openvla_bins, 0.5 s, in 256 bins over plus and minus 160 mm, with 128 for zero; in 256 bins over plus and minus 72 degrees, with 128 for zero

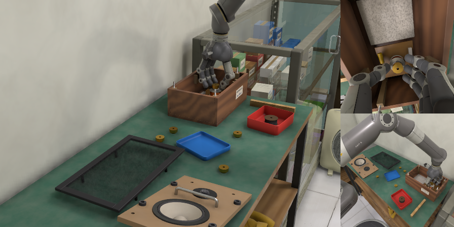R 181 -120 1729, -3 90 44, -73 -32 60, 34, tips 0 -30 176, 30 27 178, 0 28 178, -30 27 178. Base. Camera 683, -1 -91 -41

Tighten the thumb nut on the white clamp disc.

128 128 129 128 31 84 57 128 128 128 128 128 128 128 128 128 128 128 128 128 128 128
